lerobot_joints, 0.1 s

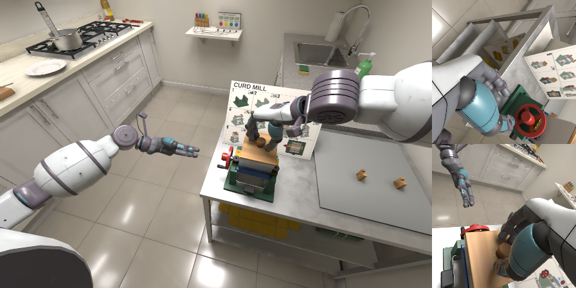R joints 106 55 -106 133 63 -50 43, 510 -71 1126, 2 1 -100, 71 70 2, 40, tips 21 28 153, 34 88 154, 9 88 154. L joints 17 56 -26 109 104 -53 80, 535 179 995, -11 -99 -1, -50 5 86, 38, tips 21 -29 153, 34 -87 155, 9 -87 155. Torso joints 568. Base. Camera 105 13 1546, 66 11 -75, 16 -99 0
{"right_j1.pos": 106.5, "right_j2.pos": 55.1, "right_j3.pos": -105.8, "right_j4.pos": 132.6, "right_j5.pos": 62.5, "right_j6.pos": -50.1, "right_j7.pos": 43.4, "right_grip.pos": 34, "right_thumb_x.pos": 20.8, "right_thumb_y.pos": 27.8, "right_thumb_z.pos": 153.0, "right_index_x.pos": 33.6, "right_index_y.pos": 88.3, "right_index_z.pos": 154.1, "right_middle_x.pos": 9.2, "right_middle_y.pos": 88.4, "right_middle_z.pos": 154.2, "left_j1.pos": 17.3, "left_j2.pos": 56.4, "left_j3.pos": -25.9, "left_j4.pos": 108.7, "left_j5.pos": 104.2, "left_j6.pos": -53.3, "left_j7.pos": 80.4, "left_grip.pos": 32, "left_thumb_x.pos": 21.0, "left_thumb_y.pos": -29.0, "left_thumb_z.pos": 152.9, "left_index_x.pos": 33.5, "left_index_y.pos": -86.9, "left_index_z.pos": 154.7, "left_middle_x.pos": 9.1, "left_middle_y.pos": -87.2, "left_middle_z.pos": 154.5, "t1.pos": 567.9, "forward.pos": 0.0, "left.pos": 0.0, "turn_left.pos": 0.0}

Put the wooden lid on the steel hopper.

{"right_j1.pos": 108.9, "right_j2.pos": 55.6, "right_j3.pos": -104.8, "right_j4.pos": 133.0, "right_j5.pos": 66.1, "right_j6.pos": -51.1, "right_j7.pos": 42.2, "right_grip.pos": 34, "right_thumb_x.pos": 20.9, "right_thumb_y.pos": 27.4, "right_thumb_z.pos": 153.1, "right_index_x.pos": 34.1, "right_index_y.pos": 88.7, "right_index_z.pos": 154.1, "right_middle_x.pos": 9.3, "right_middle_y.pos": 88.2, "right_middle_z.pos": 154.2, "left_j1.pos": 17.3, "left_j2.pos": 56.4, "left_j3.pos": -25.8, "left_j4.pos": 108.9, "left_j5.pos": 104.2, "left_j6.pos": -53.3, "left_j7.pos": 80.4, "left_grip.pos": 32, "left_thumb_x.pos": 21.2, "left_thumb_y.pos": -28.2, "left_thumb_z.pos": 153.4, "left_index_x.pos": 33.5, "left_index_y.pos": -86.9, "left_index_z.pos": 154.7, "left_middle_x.pos": 9.1, "left_middle_y.pos": -87.3, "left_middle_z.pos": 154.5, "t1.pos": 567.7, "forward.pos": 0.0, "left.pos": 0.1, "turn_left.pos": 0.0}
